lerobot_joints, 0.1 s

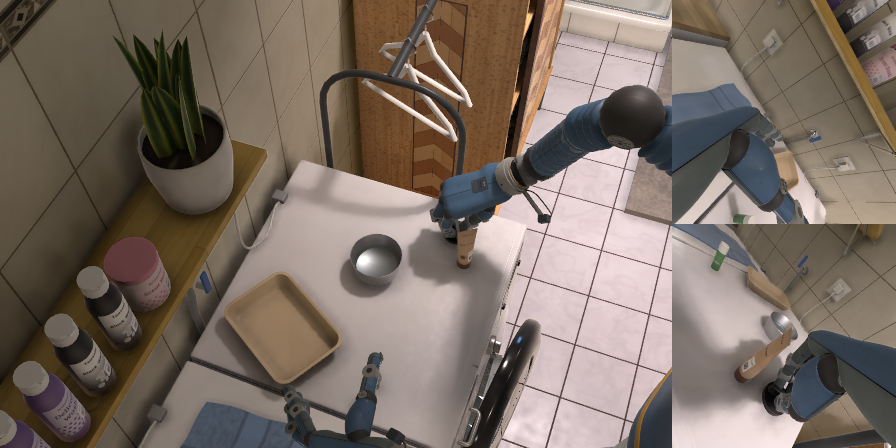R joints 125 -9 -18 108 -49 40 23, 729 -302 40, 19 -13 -97, 84 53 9, 7, tips 26 58 197, 42 91 199, 11 90 199, -18 65 103. L joints 146 55 14 119 -11 20 49, 756 311 310, 53 -82 -21, -72 -56 41, 154, tips 26 17 196, 37 -167 199, 7 -168 200, -22 -169 194. Torso joints 336. Camera 383 833 1728, 31 -49 -82, -89 -45 -7
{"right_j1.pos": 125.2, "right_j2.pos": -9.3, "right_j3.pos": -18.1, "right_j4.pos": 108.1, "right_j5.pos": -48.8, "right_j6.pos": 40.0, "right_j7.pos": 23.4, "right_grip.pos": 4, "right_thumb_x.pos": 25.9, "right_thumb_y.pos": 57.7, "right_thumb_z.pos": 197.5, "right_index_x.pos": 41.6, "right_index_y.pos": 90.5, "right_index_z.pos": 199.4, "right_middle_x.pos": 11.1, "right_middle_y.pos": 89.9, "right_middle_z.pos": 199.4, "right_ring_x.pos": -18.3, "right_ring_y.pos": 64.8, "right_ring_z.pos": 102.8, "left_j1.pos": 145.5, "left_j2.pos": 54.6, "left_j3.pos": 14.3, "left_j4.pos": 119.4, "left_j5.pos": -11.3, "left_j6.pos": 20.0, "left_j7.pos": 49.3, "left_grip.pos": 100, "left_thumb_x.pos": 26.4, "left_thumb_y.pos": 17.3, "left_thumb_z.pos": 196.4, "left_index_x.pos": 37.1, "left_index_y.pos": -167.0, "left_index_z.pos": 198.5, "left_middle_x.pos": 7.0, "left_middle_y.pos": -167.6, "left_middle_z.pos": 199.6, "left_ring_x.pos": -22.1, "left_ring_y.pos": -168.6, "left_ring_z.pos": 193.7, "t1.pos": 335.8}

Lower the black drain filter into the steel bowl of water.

{"right_j1.pos": 127.8, "right_j2.pos": -8.8, "right_j3.pos": -17.5, "right_j4.pos": 108.1, "right_j5.pos": -52.3, "right_j6.pos": 39.0, "right_j7.pos": 25.1, "right_grip.pos": 0, "right_thumb_x.pos": 27.6, "right_thumb_y.pos": 68.8, "right_thumb_z.pos": 193.9, "right_index_x.pos": 40.7, "right_index_y.pos": 84.5, "right_index_z.pos": 197.2, "right_middle_x.pos": 10.4, "right_middle_y.pos": 84.4, "right_middle_z.pos": 197.5, "right_ring_x.pos": -18.3, "right_ring_y.pos": 64.8, "right_ring_z.pos": 98.0, "left_j1.pos": 145.7, "left_j2.pos": 54.7, "left_j3.pos": 14.2, "left_j4.pos": 119.5, "left_j5.pos": -11.4, "left_j6.pos": 20.0, "left_j7.pos": 49.3, "left_grip.pos": 100, "left_thumb_x.pos": 26.4, "left_thumb_y.pos": 17.3, "left_thumb_z.pos": 196.4, "left_index_x.pos": 37.1, "left_index_y.pos": -167.0, "left_index_z.pos": 198.5, "left_middle_x.pos": 7.0, "left_middle_y.pos": -167.6, "left_middle_z.pos": 199.6, "left_ring_x.pos": -22.1, "left_ring_y.pos": -168.6, "left_ring_z.pos": 193.7, "t1.pos": 335.8}
